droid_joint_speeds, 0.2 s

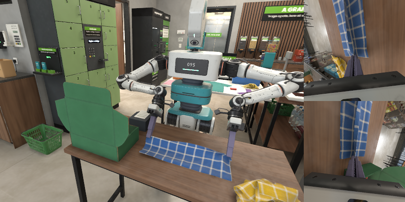R joints 62 38 -85 121 29 -85 172, 490 -119 53, 59 1 -81, 81 1 59, 2. L joints 83 70 -111 130 32 -60 171, 465 284 53, 59 1 -81, -81 -1 -59, 2. Torso joints 403. Base. Camera 1186 205 558, -85 -38 -36, -42 91 2

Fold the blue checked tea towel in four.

[-0.20, 0.01, 0.06, 0.05, -0.18, -0.03, -0.01, 1.00, -0.23, 0.05, 0.05, 0.05, -0.26, 0.03, 0.10, 0.99, 0.001, 0.000, 0.000, 0.00]
